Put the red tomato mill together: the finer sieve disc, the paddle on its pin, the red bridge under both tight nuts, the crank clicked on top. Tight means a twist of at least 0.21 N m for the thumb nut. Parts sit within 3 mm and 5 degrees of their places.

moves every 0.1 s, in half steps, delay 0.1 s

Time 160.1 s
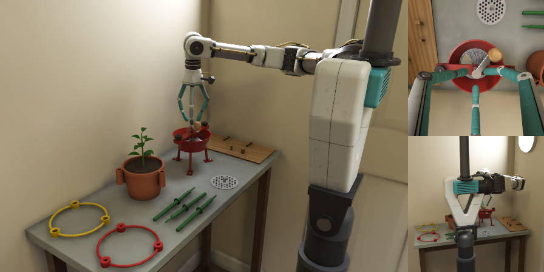C523 R491620574500600500408500460036t500476700i521513699m478512700e582557562

R501516496500600500500
R501522496500560500500
R500524497
R500522497t500503500i498499500m503499500
R500516497t500509500i494496500m508496500
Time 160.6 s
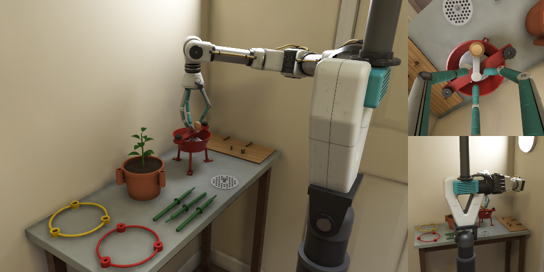C523 R491624574500600500401500513036t500476700i521513699m479512700e581559562

R501510496t500512500i491494500m511494500
Rt500506500i490494500m509495500
R501500499500498500500t500500499i496498500m501500500
R500496500500494500500t500505498i496498498m506497497
R500494503500486500500t500513496i488493495m515491494
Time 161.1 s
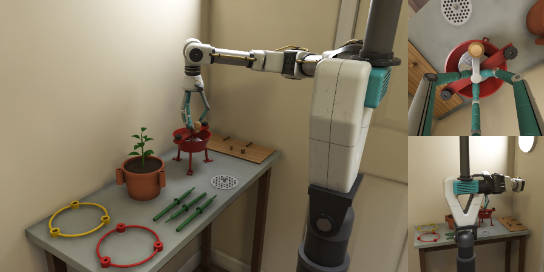C523 R491625574500600500401500513019t500484699i514508700m486508700e582560562

R501492501500458500500t500516495i484491493m519489492
R501492501500428500500
R501494499500402500500t500513496i483490493e501492501
R500496497500390500500
R500496497501386501500
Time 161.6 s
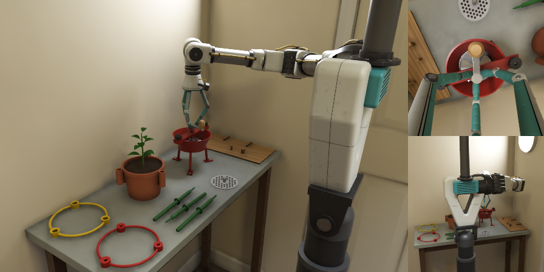C523 R491625575500600500403500475016t500487699i514507699m488507699e581560562

R501496496501386501500i481490492m519489492
R501496496500386500500t500515495i479489491m521487491
R501496496500390500500t500513495i481490492m519489492e499492501
R500496497500418500500t500512496i483491493m517490493
Rt500514495i480490492m520488492
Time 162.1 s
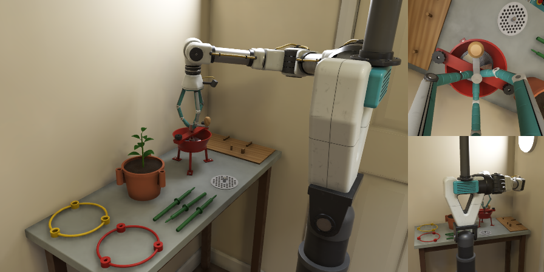C523 R490625575500600500446500416016t500487699i513508699m487507699e582559562

Rt500512496i483491493m518490493
hold
hold
Ri482491493
R503498497t500515495i479489491m521488491
R503502497t500521492i471484486m529483486
